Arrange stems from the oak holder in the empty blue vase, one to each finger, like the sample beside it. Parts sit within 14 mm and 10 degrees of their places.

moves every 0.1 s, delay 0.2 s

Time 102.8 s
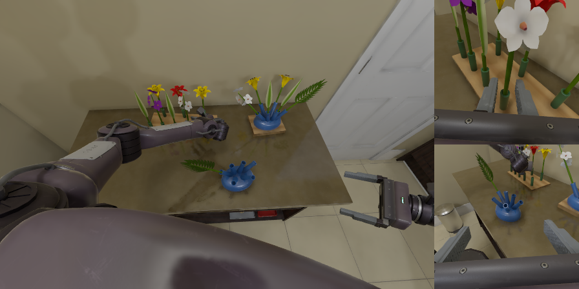C556 R592624293417537542545500589110e622574195 L466661394434542562569500573026e439592313

hold
L498500500
L499500499500500500482
L499499499
hold
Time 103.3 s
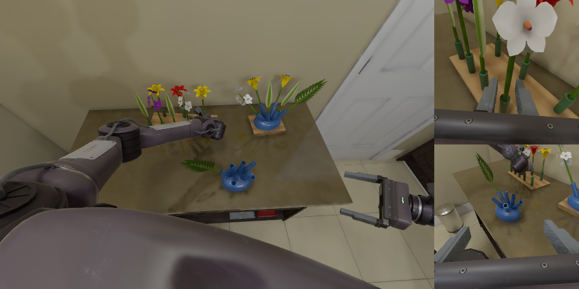C556 R592624293417537542545500589110e622574195 L464662395434542562569500573026e439592313

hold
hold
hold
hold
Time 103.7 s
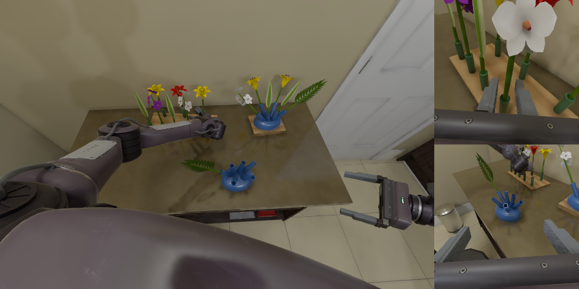C556 R592624293417537542545500589110e622574195 L464662395434542562569500573017e439592313

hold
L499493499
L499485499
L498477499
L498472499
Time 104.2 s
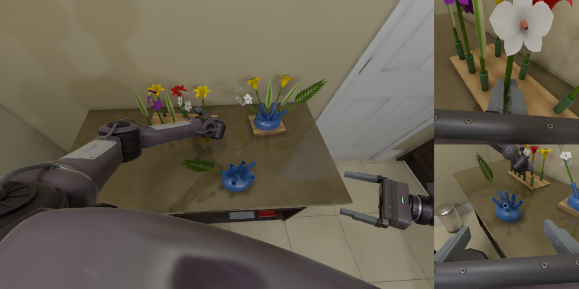C556 R592624293417537542545500589110e622574195 L464660395434542562569500573007e437591314

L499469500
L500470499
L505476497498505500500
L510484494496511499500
